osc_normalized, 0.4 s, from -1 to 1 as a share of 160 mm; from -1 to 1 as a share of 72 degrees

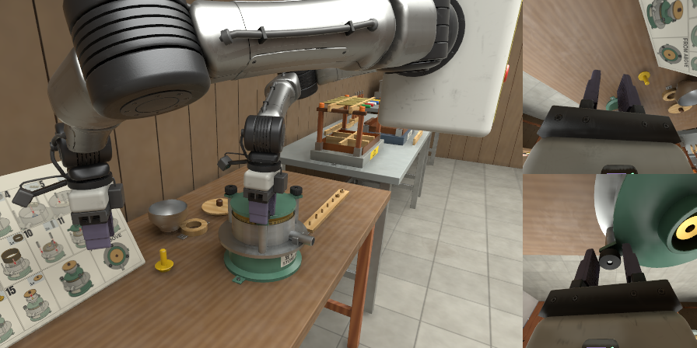R 286 222 177, 1 1 -100, 21 -98 -1, 39. L 465 484 189, 0 0 -100, 73 -69 0, 30. Base. Camera -71 789 505, 50 -79 -34, -84 -54 1

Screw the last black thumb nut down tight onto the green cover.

[0.003, -0.003, 0.001, -0.001, -0.001, 0.242, 1.00, 0.000, 0.000, 0.000, 0.000, 0.000, 0.000, 0.37, 0.000, 0.000, 0.000]
